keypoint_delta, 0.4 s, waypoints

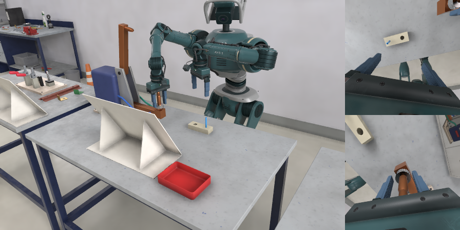R -102 581 1343, 0 100 0, -80 0 -60, 52. L 105 512 1319, 0 100 1, -42 -1 91, 110. Base. Camera 710, -3 44 90, 100 6 0

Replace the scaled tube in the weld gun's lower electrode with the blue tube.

R499506500502500499500500501 L500500500 B500500500
